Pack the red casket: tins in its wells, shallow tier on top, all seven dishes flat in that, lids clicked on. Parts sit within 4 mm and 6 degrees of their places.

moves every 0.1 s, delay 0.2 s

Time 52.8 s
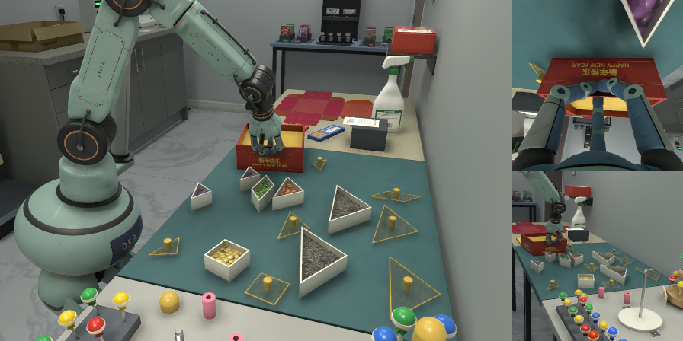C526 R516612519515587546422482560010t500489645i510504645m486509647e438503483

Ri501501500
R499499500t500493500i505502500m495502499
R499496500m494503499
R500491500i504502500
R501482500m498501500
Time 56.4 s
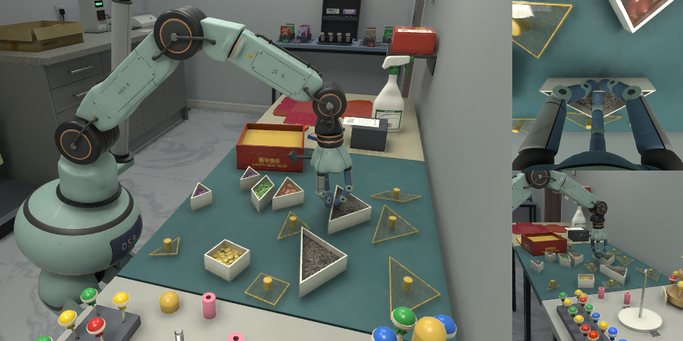C526 R551621458510599498572494569005t500490647i509505647m490506648e465524473

Rt500510494i487493491m516491490
Rt500513492i484491488m519489487
Ri485492489m518489488
R500496501i485492490
R500491502
R498480508501503501500
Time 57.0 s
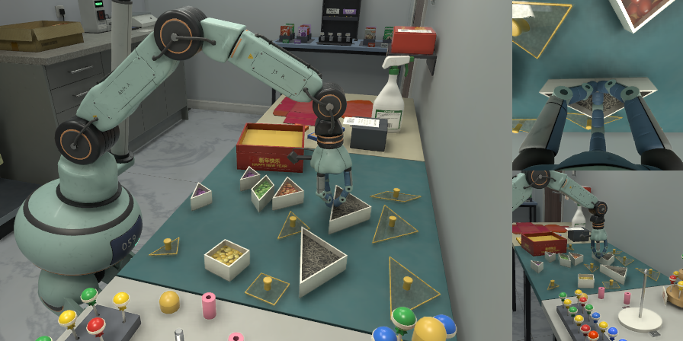C526 R551621458510599498572494569000t500493646i506502646m492505647e466524473

R494469518501507501500
R490460535500513501500
R486457549500518501500
R484462559501522501500
R483471563501523501500
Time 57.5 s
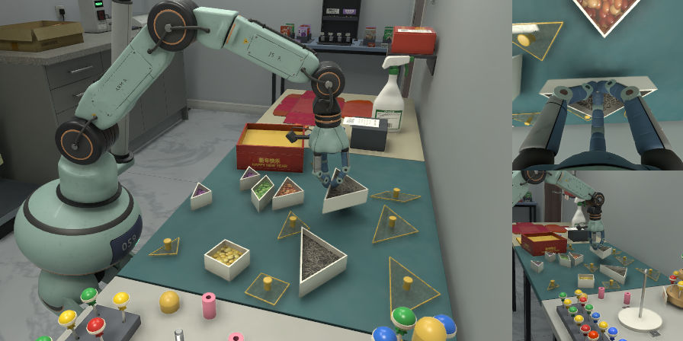C526 R549608467509600498579494561000t500493646i506502646m492505647e461519477

R482482565500524501500
R481492566500525501500
R482498565501524501500
R482500566501525500500
R482500565500525500500
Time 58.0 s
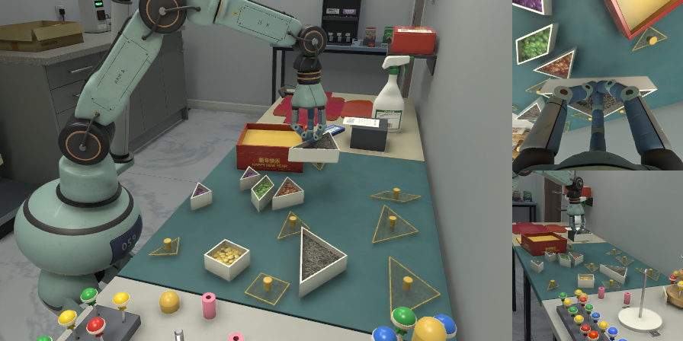C526 R540595501506600494597496522000t500493646i506502646m492505647e453512489

R481500565500525500500
R482500565500524500500
R482500565500524500500
R483500564500524500500
R483500561500523500500
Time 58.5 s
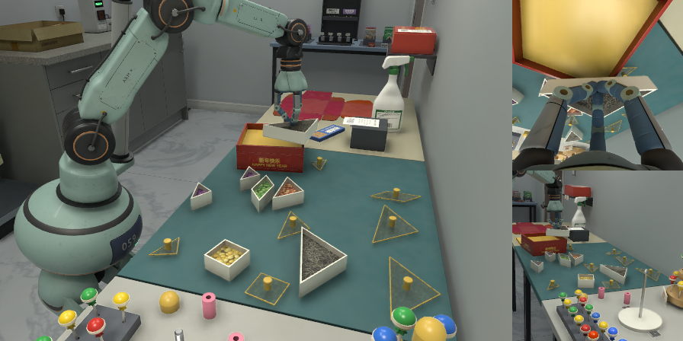C526 R531595537502600492597496477000t500493646i506502646m492505647e453514503

R486503551500520500500
R489506539500515500500
R494508522500509500500
R498508509
R500505502500501500500
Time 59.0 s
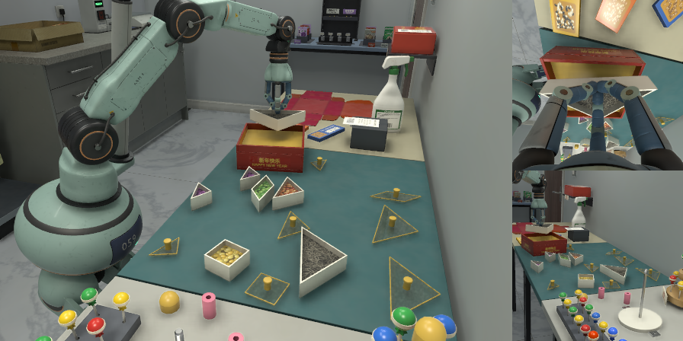C526 R523596567498599490581495442000t500493646i506502646m492505647e456522519

R500502500
hold
hold
hold
R499500500499501499500
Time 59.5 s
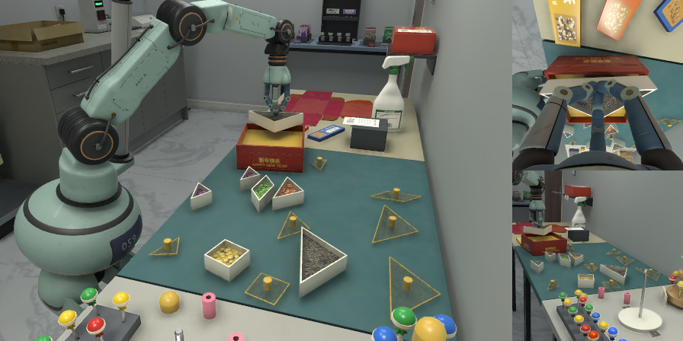C526 R522599569498599490579495439000t500493646i506502646m492505647e457523521

R498502500497502498500
R498503501497502499500
R499504500498501500500
R500504500499501500500
R500504500
R500505500
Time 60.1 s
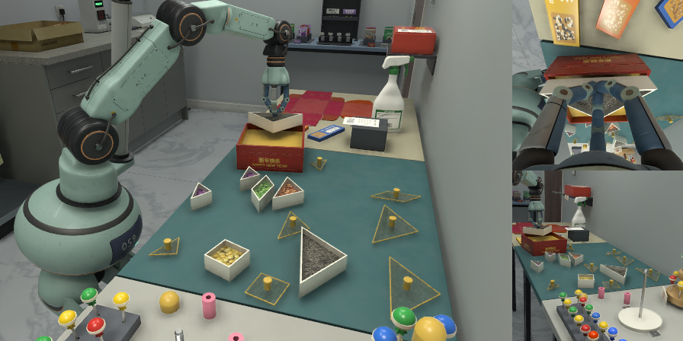C526 R522600569499599486578492437000t500493646i506502646m492505647e456524522

R500505500
R500505500
R500504500
R500504500
R500504501
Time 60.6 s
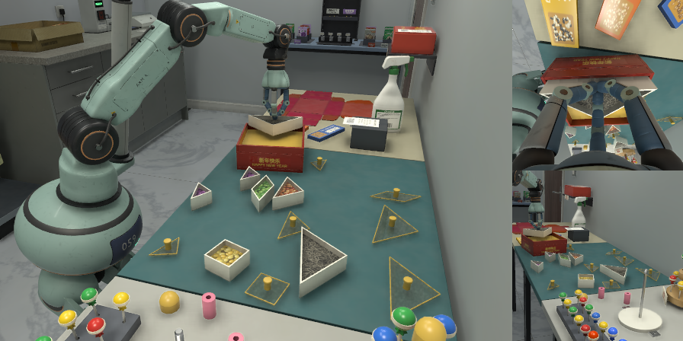C526 R522603569499599486577492437000t500493646i506502646m492505647e457524522

R500505501
R500505501
R500505500
R500504500
R500502500
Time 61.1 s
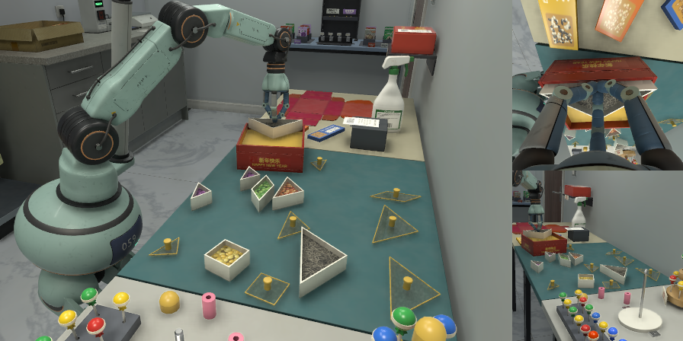C526 R522605569499599486577492437000t500493646i506502646m492505647e457525523

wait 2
Rt500506497i492496496m509494495
R500499500t500499500i499500500m501500500
Rt500498500i502501500m498501500
R500498500t500496500i504502500m497502500
Rt500495500i505504500m496502499
Rt500495500i505504500
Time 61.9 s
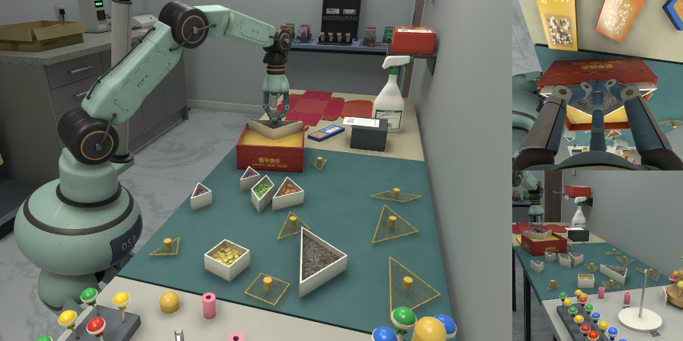C526 R522606569499599486577492437003t500491646i507503646m490506648e458525523

hold
Rm499500500
Rt500494501i506504501m495502500
R500496500t500491501i508505501m493504500
R500491500t500492500
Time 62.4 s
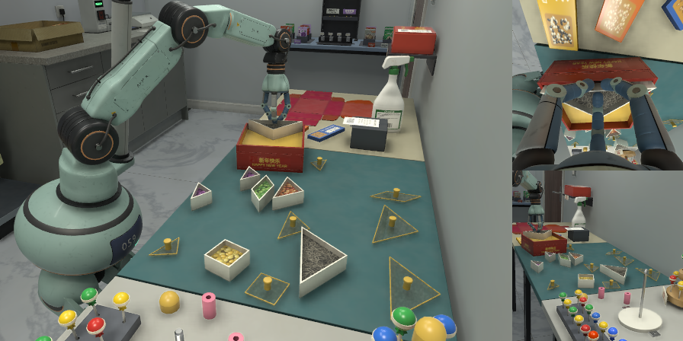C526 R522605569499599486577492437014t500485646i513507646m486508647e457525523

R500484498
R501480494500501500500
R503485483500502500500
R505494471500504500500
R507498456500506500500
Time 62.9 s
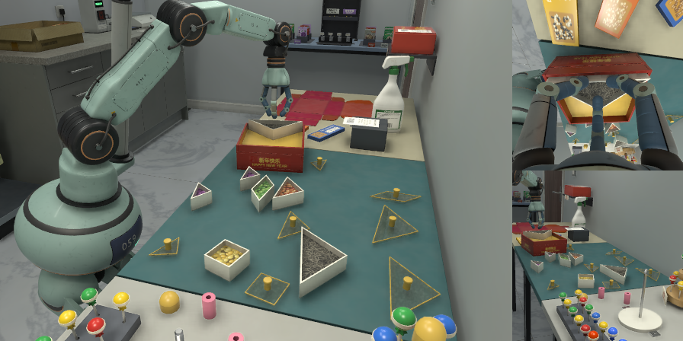C526 R522599568499599486577492437032t500476646i521512647m480512647e456524521

R509500445501508500500
R510500438501509500500
R510500437500509500500
R510500438500508500500
R510500438500508500500
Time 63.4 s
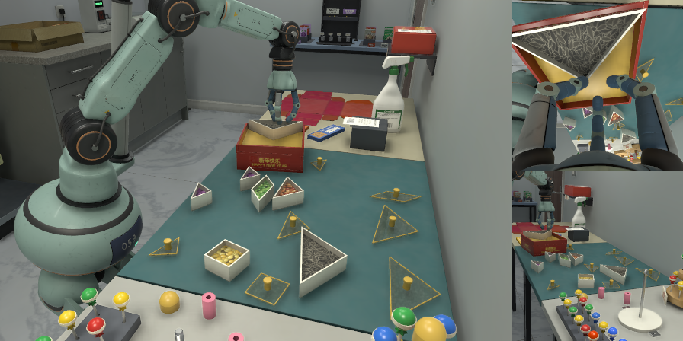C526 R526598543498599488569493428032t500476646i521512647m480512647e454516507

R510500437500509500500
R510500437500509500500
R510500437500509500500
R510500438499508500500
R510500438499508500500
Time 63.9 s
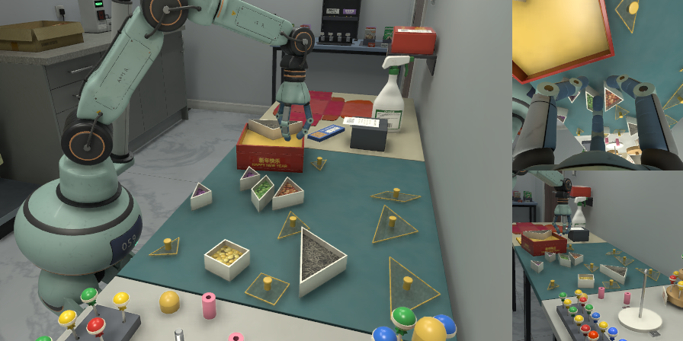C526 R530598509496599490556494417032t500476646i521512647m480512647e452512493

R510500438499509500500
R510500438500509500500
R510500438500509500500
R511500437499509500500
R511501437499508500500
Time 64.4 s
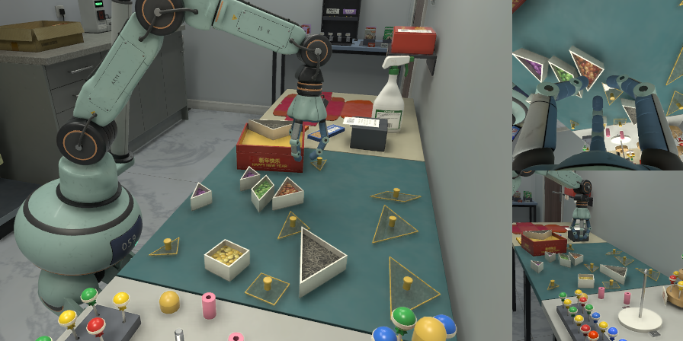C526 R535598475494599491541494409032t500476646i521512647m480512647e454513482

R510502438499508500500
R510504438499509500500
R511514438499509500500
R510524441500508500500
R509531450500507500500
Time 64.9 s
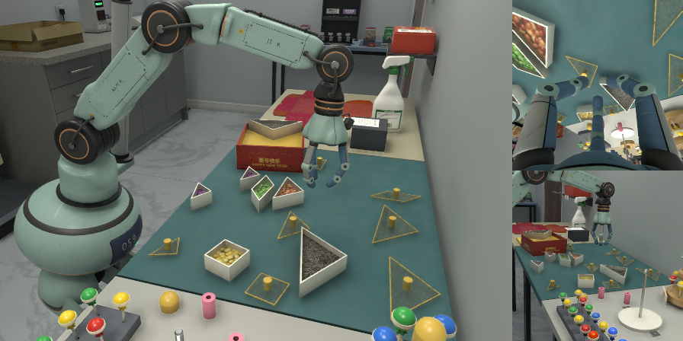C526 R540598440492599492526494404032t500476646i521512647m480512647e462522469

R507532461499505500500
R504524477499503500500
R502513490
R500505498
hold
